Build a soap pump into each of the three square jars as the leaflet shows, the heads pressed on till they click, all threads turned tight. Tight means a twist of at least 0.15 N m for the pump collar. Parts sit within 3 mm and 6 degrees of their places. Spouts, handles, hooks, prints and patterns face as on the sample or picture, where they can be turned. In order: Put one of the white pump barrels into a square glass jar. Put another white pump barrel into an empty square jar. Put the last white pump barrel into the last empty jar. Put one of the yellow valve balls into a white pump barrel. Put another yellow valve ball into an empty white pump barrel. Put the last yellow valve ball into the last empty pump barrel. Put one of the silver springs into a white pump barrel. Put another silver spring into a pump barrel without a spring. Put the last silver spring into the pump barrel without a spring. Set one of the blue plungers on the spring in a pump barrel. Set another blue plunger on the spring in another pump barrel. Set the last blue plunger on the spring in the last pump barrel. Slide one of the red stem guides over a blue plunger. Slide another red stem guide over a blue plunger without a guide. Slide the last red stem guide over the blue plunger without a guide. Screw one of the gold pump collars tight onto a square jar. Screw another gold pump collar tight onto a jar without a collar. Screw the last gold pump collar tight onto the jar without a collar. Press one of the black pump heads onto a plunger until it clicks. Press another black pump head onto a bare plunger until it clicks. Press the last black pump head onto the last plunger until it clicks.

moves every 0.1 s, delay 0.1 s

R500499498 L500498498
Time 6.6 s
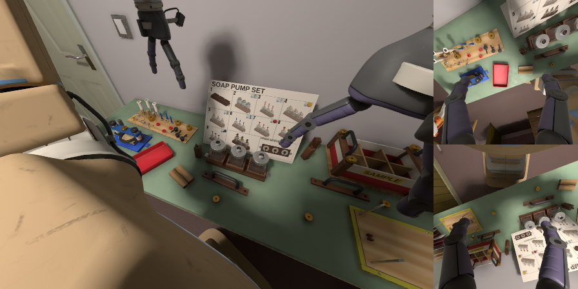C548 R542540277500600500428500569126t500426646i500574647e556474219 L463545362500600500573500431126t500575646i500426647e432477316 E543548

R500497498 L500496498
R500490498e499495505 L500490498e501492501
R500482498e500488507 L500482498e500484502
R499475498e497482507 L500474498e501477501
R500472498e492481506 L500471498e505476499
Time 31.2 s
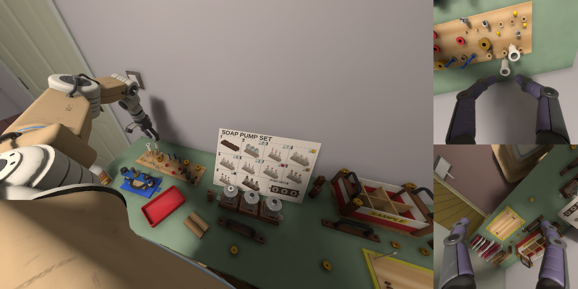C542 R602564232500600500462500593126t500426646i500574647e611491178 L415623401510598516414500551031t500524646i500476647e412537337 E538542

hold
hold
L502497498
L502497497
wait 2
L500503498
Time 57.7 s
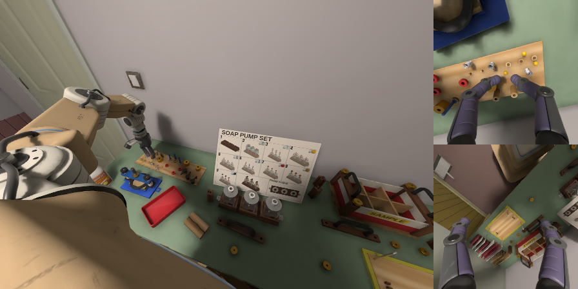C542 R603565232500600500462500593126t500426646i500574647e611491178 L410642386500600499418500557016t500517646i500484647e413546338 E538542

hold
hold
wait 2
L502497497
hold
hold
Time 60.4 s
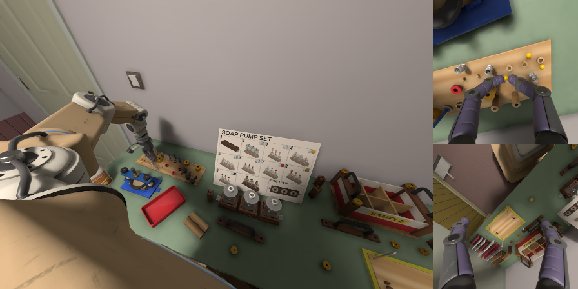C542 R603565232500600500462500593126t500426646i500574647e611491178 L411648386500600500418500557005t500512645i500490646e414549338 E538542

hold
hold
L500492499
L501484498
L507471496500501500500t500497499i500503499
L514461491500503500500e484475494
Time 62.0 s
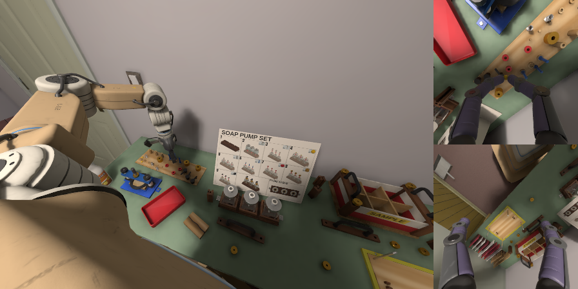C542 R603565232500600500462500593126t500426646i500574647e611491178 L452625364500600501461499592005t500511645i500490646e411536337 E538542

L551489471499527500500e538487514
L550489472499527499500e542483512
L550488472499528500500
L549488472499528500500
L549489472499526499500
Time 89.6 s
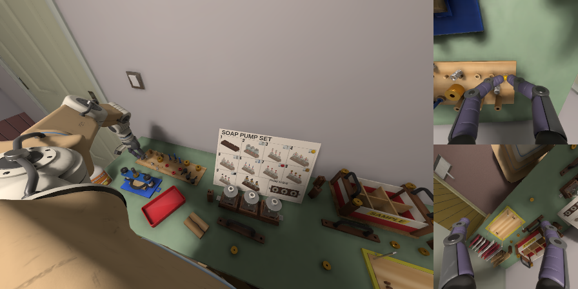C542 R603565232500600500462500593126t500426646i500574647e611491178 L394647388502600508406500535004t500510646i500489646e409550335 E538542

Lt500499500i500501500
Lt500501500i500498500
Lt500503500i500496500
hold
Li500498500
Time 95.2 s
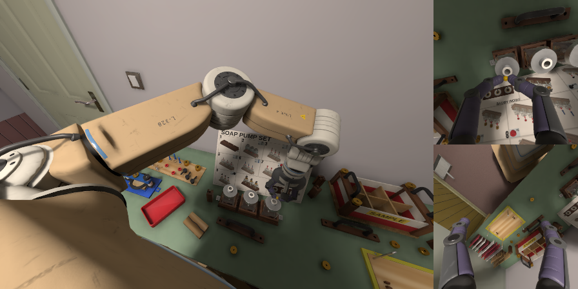C542 R602565232500600500462500593126t500426646i500574647e610491178 L554619314500600500412500547006t500511646i500489646e504529316 E538542

L498499500
L497499501
L496499501
L497499500
hold
hold
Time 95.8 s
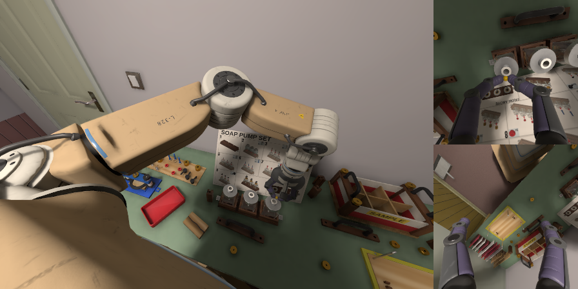C542 R602565232500600500462500593126t500426646i500574647e610491178 L554619314500600500412500547006t500511646i500489646e503529316 E538542

L497502499500501500500
L496504498
L496506498
L497505499
L498505500
L498503500
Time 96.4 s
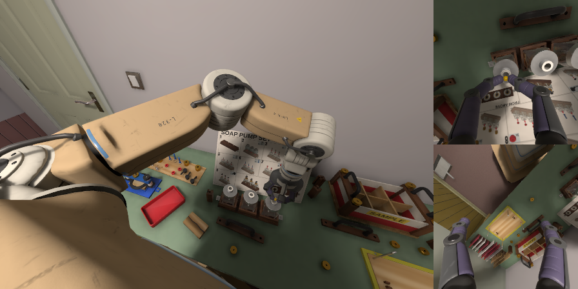C542 R602565232500600500462500593126t500426646i500574647e610491178 L553621314500600500412500548006t500511646i500489646e503531317 E538542

L498501499
hold
L499499500
hold
hold
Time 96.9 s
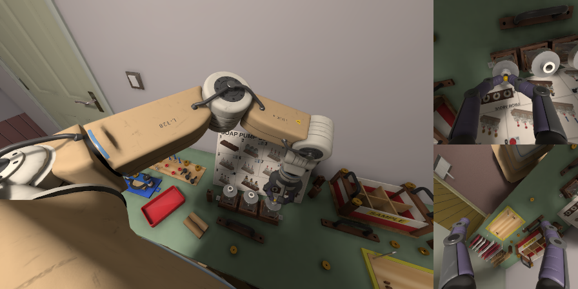C542 R602565232500600500462500593126t500426646i500574647e610491178 L553623314500600500412500548006t500511646i500489646e503532317 E538542

Lt500498500i500504499
Lt500499500i500501500
Lt500501500i500499500
Lt500503500i500497500
Li500497500
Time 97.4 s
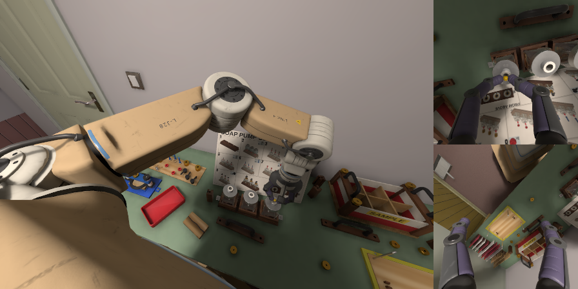C542 R602565232500600500462500593126t500426646i500574647e610491178 L553623314500600500412500548008t500512646i500488647e503532317 E538542

hold
Lt500502500
Li500499500
L498498499t500503500i500498500
L498493499i500498500
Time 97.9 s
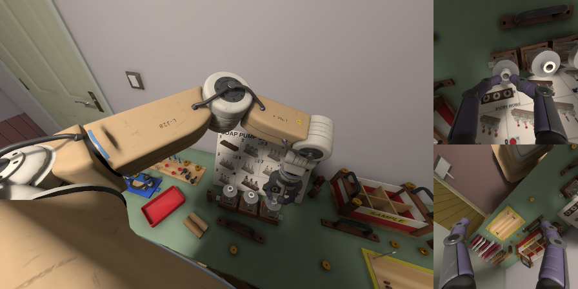C542 R602565232500600500462500593126t500426646i500574647e610491178 L553623314500600500412500548014t500516646i500485647e503532317 E538542

L496486501
L487478505
L475475509499499500500
L462484515499498500500
L452496520500498500500e463494532
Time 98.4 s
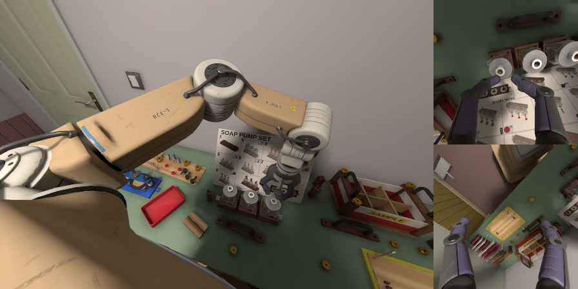C542 R602565232500600500462500593126t500426646i500574647e610491178 L549615316500600500412500547018t500518646i500483647e498526322 E538542

L448505521500497500500e458497532
L449508520499496501500
L448509520499496501500
L449508521500496501500
L448509521500495500500
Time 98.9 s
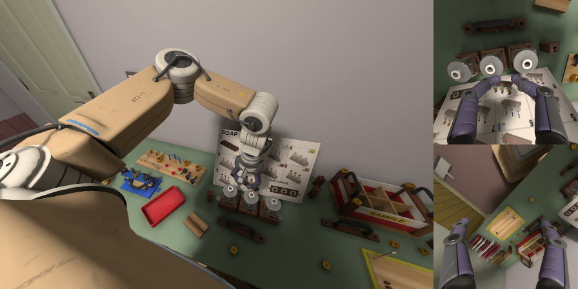C542 R602565232500600500462500593126t500426646i500574647e610491178 L524617326500600500409500542018t500518646i500483647e476525338 E538542

L448509521500495500500
L449508521500495500500e455504509
L450508521500495501500
L450508521500495501500
L449509520500494500500
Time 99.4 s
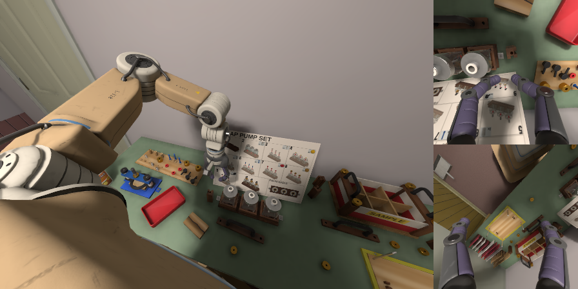C542 R602565232500600500462500593126t500426646i500574647e611491178 L498622338501600500406501534018t500518646i500483647e450528345 E538542

L449509520500494500500
L449509521500495501500
L449509521500495501500
L449508521500495500500e459507487
L448508521500495500500e460504486
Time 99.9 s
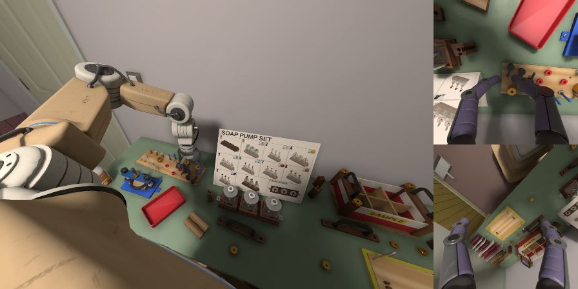C542 R602565232500600500462500593126t500426646i500574647e611491178 L472628349500600499403501525018t500518646i500483647e425533342 E538542

L450508521501495500500e465506485
L450509520501495501500e471511485
L449509520501496501500e473513484
L450507521501497501500
L450508521501497500500
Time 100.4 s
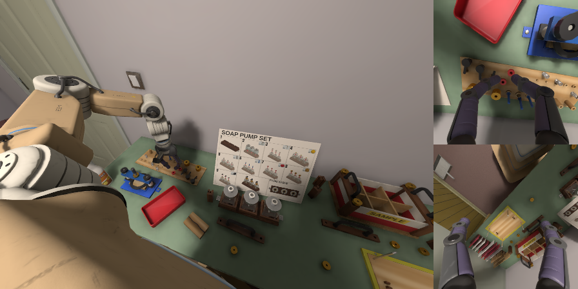C542 R602565232500600500462500593126t500426646i500574647e611491178 L445633360501600499401501516018t500518646i500483647e406537334 E538542

L454509518500497500500
L459510516
L473509511501499501500
L485507506
L494504502
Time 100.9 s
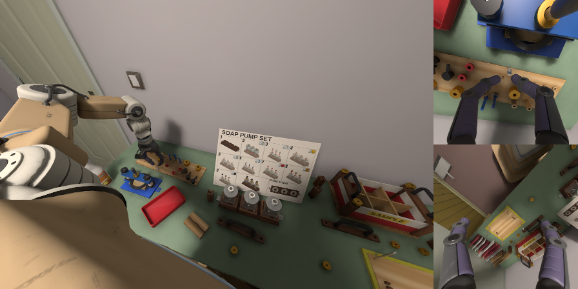C542 R603565232500600500462500593126t500426646i500574647e611491178 L424638369501600499401501512018t500518646i500483647e400540330 E538542

hold
hold
hold
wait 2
L502498498
L503498497
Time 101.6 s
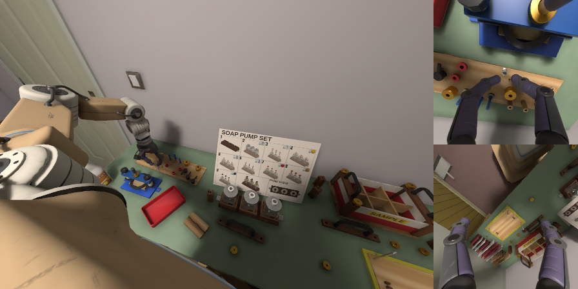C542 R603565232500600500462500593126t500426646i500574647e611491178 L422640370500600500401500512018t500518646i500483647e401541330 E538542

hold
hold
hold
L500502499
L500506499
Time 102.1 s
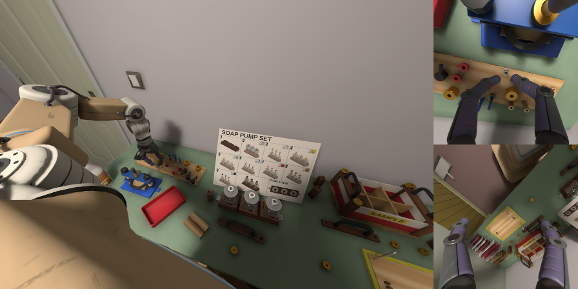C542 R603565232500600500462500593126t500426646i500574647e611491178 L423640370500600500401501512018t500518646i500483647e400541330 E538542

L500511498
L500513498
L500511498
L500506499
L500502499
